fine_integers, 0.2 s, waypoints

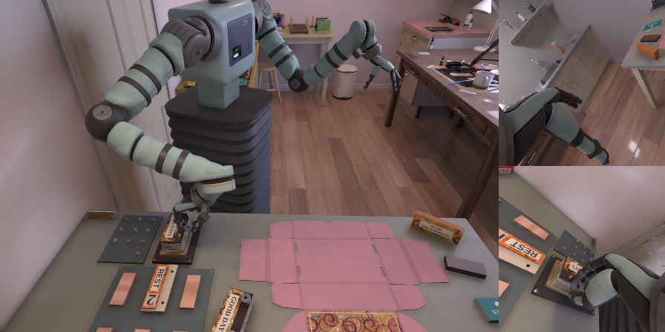R 128 -504 919, 0 -1 -100, -100 -2 0, 15, tips 13 25 104, 20 53 105, 5 52 104. L 525 183 1116, 0 0 -100, -100 0 0, 81, tips 13 10 103, 18 -89 104, 3 -90 105. Base. Camera 527 -976 1519, -34 75 -57, 92 40 -3
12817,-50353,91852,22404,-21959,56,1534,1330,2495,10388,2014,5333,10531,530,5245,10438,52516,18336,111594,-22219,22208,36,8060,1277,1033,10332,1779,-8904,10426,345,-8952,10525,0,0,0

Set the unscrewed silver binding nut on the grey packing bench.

14653,-49561,91852,17615,-26042,63,150,1411,3558,10097,1949,4658,10344,525,4762,10254,52500,18333,111585,-22221,22212,18,8060,1277,1033,10332,1779,-8904,10426,345,-8952,10525,4,-2,1
